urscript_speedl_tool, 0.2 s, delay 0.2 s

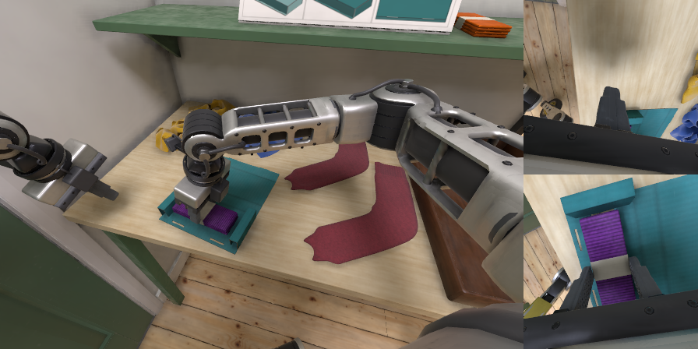R -128 389 291, -21 97 10, 42 0 91, 51. L -326 356 302, 15 94 30, 39 -34 86, 0. Base. Head -18 45. Camera 429, 0 70 71, 100 0 0

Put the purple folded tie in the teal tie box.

speedl(in_tool([-0.009, 0.003, 0.028, 0.00, 0.00, 0.00]), a=5) # right
rq_move(163) # right
speedl(in_tool([0.000, 0.000, 0.000, 0.00, 0.00, 0.00]), a=5) # left
rq_move(255) # left
set_base([0.000, 0.000, 0.00])
set_head([0.00, 0.00])
